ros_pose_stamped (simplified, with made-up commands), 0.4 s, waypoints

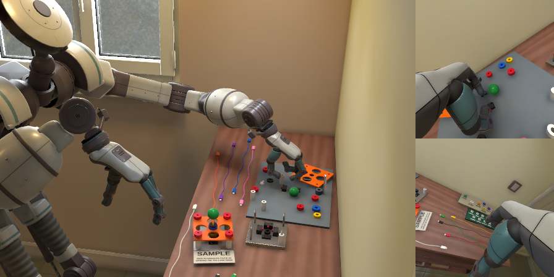R 618 -331 319, 0 0 -100, 100 0 0, 119, tips 21 -14 152, 30 130 154, 6 130 155. L 800 382 52, 1 -7 -100, -99 -14 0, 16, tips 24 -33 133, 26 -84 136, 9 -54 92. Base. Camera 1216 -1279 1059, -35 82 -45, 92 40 1
right_pose: {position: {x: 0.6178, y: -0.3307, z: 0.3192}, orientation: {x: 0.707, y: 0.707, z: 0.001, w: 0.000}}
right_gripper: {position: 0.1190}
right_thumb: {thumb_x: 0.0213, thumb_y: -0.0135, thumb_z: 0.1519}
right_index: {index_x: 0.0300, index_y: 0.1296, index_z: 0.1536}
right_middle: {middle_x: 0.0057, middle_y: 0.1302, middle_z: 0.1545}
left_pose: {position: {x: 0.7996, y: 0.3818, z: 0.0522}, orientation: {x: 0.753, y: -0.657, z: 0.027, w: 0.022}}
left_gripper: {position: 0.0161}
left_thumb: {thumb_x: 0.0242, thumb_y: -0.0327, thumb_z: 0.1331}
left_index: {index_x: 0.0255, index_y: -0.0840, index_z: 0.1356}
left_middle: {middle_x: 0.0088, middle_y: -0.0543, middle_z: 0.0924}
base: {forward: 0.0000, left: 0.0000, turn_left: 0.000}

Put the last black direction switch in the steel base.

right_pose: {position: {x: 0.6180, y: -0.3309, z: 0.3190}, orientation: {x: 0.707, y: 0.707, z: 0.000, w: 0.000}}
left_pose: {position: {x: 0.7988, y: 0.3862, z: 0.0380}, orientation: {x: 0.756, y: -0.653, z: 0.027, w: 0.022}}
left_gripper: {position: 0.0165}
left_thumb: {thumb_x: 0.0242, thumb_y: -0.0323, thumb_z: 0.1331}
left_index: {index_x: 0.0255, index_y: -0.0841, index_z: 0.1355}
left_middle: {middle_x: 0.0088, middle_y: -0.0543, middle_z: 0.0926}
base: {forward: 0.0000, left: 0.0001, turn_left: 0.000}
